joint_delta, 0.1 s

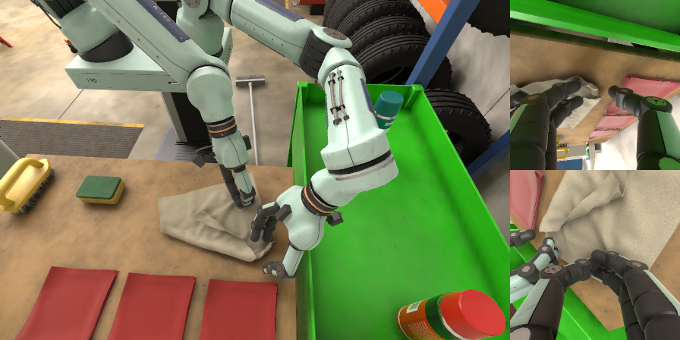R joints -46 76 8 70 133 -39 70, 570 374 819, 40 25 -88, -75 -47 -47, 0, tips 0 -4 174, 15 3 176, -15 3 176. L joints 60 82 92 67 133 -101 51, 696 433 832, 18 -44 -88, 96 26 7, 45, tips 0 35 177, 15 -33 178, -15 -33 178. Torso joints 490. Camera 872 433 1345, -60 -6 -80, -8 100 -2

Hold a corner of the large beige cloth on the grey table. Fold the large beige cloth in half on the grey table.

R500502500498501499500500t500521487i500483491m500483491 L486501498473500497488501t500500500i500500500m500500500
